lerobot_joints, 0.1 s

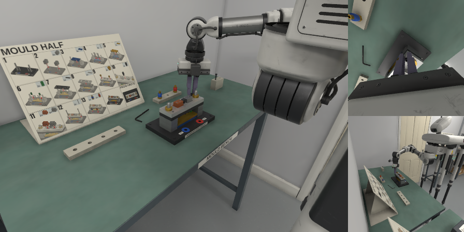R joints 87 104 -90 124 -78 82 75, 606 -166 98, 1 0 -100, -63 -78 -1, 9. Torso joints 673. Base. Camera 138 403 418, 60 -62 -51, -70 -71 4
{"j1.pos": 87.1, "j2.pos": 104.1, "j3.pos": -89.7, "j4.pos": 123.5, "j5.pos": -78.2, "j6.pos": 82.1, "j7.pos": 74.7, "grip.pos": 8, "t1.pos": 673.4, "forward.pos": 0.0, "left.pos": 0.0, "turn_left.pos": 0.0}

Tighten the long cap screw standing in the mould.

{"j1.pos": 87.3, "j2.pos": 104.2, "j3.pos": -89.6, "j4.pos": 124.0, "j5.pos": -78.2, "j6.pos": 82.0, "j7.pos": 74.9, "grip.pos": 17, "t1.pos": 673.4, "forward.pos": 0.1, "left.pos": 0.0, "turn_left.pos": 0.0}
